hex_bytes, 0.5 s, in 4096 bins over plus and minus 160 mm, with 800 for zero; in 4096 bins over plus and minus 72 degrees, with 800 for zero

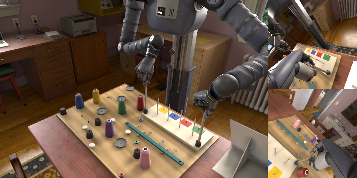R 63 525 914, 1 100 0, -61 0 -79, 6, tips 13 32 124, 16 60 125, 6 45 63, -10 43 56, -22 41 51. L 291 526 666, 0 100 0, 14 0 -99, 5, tips 16 -33 123, 16 -61 125, 7 -44 64, -10 -41 58, -22 -40 53. Base. Camera 746, 0 52 85, 100 1 0

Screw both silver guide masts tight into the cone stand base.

8068037FE8037FC41DEE280E7EB8017F58208008017EC8698037DD8718057E88517FF7F680380280741EF748008008007FC810804800800800800800800800800800800800800
